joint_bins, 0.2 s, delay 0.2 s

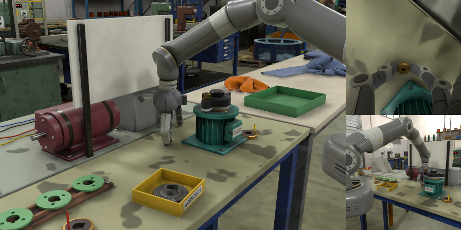R joints -27 58 10 63 -29 69 43, 654 383 30, 0 0 -100, 91 -41 0, 25, tips 0 -25 176, 30 124 158, 0 23 178, -30 123 158. Torso joints 720. Camera -474 720 495, 91 -29 -31, -30 -95 1

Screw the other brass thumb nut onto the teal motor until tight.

128 123 128 130 128 130 127 13 128 127 128 128 123 131 128 130 129 128 125 131 128
